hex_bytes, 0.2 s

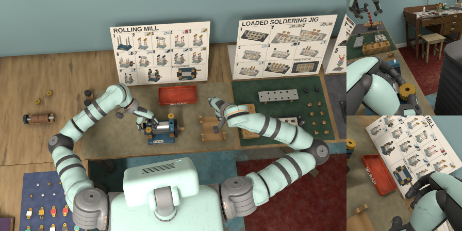R 169 1154 411, 1 100 -1, -43 1 90, 23, tips 13 15 90, 13 64 92, 5 37 62. L -94 1224 351, 9 76 -64, -99 1 -13, 11, tips 18 -23 92, 14 -55 92, 5 -37 53. Base. Camera 1364, 0 95 32, 100 -1 0

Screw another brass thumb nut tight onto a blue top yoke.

7FC7F97FF800800800B808008008008008008008008008008008008007417F18E5FFF800800800800800800800800800800800800
